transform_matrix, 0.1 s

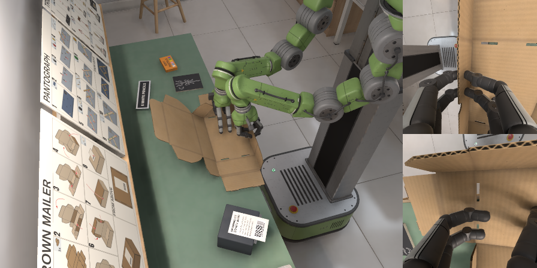R 472 -124 810, 0 -16 -99, 8 98 -16, 68, tips 18 21 114, 18 105 127, -18 105 127, -18 17 119. L 410 46 841, -20 3 -98, 98 -6 -21, 0, tips 18 -5 139, 18 -17 143, -18 -17 143, -18 -4 141. Base. Camera 823 894 1919, -17 -63 -76, -96 27 -1
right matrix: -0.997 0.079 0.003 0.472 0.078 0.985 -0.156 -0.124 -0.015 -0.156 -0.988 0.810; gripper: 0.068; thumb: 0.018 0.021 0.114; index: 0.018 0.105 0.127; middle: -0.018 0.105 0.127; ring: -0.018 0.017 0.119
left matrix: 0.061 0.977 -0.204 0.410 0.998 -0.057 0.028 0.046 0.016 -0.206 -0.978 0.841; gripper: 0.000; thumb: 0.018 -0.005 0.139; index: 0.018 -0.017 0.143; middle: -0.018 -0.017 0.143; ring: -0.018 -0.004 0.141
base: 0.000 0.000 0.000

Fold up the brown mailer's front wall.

right matrix: -0.997 0.079 -0.017 0.469 0.081 0.967 -0.241 -0.128 -0.003 -0.242 -0.970 0.796; gripper: 0.053; index: 0.018 0.093 0.137; middle: -0.018 0.096 0.134
left matrix: 0.062 0.955 -0.289 0.414 0.998 -0.057 0.028 0.045 0.010 -0.290 -0.957 0.840; thumb: 0.018 -0.020 0.129; index: 0.018 0.013 0.127; middle: -0.018 0.012 0.127; ring: -0.018 -0.033 0.116
